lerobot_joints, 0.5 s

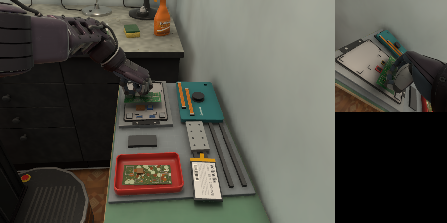R joints 98 37 -113 117 46 -69 94, 509 -78 929, 4 0 -100, 100 0 4, 4, tips 15 26 90, 15 48 92, 6 37 55, -9 35 49, -18 35 44. Torso joints 653. Base. Camera 520 -646 1317, 10 78 -61, 99 -9 5
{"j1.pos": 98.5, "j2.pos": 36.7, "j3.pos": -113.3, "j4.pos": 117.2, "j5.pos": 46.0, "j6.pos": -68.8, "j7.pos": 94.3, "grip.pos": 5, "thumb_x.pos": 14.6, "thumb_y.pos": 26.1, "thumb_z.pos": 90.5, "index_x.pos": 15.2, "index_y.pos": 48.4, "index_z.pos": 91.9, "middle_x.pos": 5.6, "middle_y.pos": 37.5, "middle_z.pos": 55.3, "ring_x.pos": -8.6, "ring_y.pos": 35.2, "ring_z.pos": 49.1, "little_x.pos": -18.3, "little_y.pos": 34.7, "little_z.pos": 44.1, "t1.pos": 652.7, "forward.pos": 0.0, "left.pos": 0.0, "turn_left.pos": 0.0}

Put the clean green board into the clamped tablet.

{"j1.pos": 97.9, "j2.pos": 20.5, "j3.pos": -114.3, "j4.pos": 108.7, "j5.pos": 48.3, "j6.pos": -70.5, "j7.pos": 102.0, "grip.pos": 0, "thumb_x.pos": 15.4, "thumb_y.pos": 30.2, "thumb_z.pos": 89.1, "index_x.pos": 16.2, "index_y.pos": 44.9, "index_z.pos": 90.5, "middle_x.pos": 5.5, "middle_y.pos": 37.5, "middle_z.pos": 55.3, "ring_x.pos": -8.9, "ring_y.pos": 34.5, "ring_z.pos": 49.8, "little_x.pos": -18.0, "little_y.pos": 34.7, "little_z.pos": 44.0, "t1.pos": 653.7, "forward.pos": -0.2, "left.pos": 0.2, "turn_left.pos": 0.0}
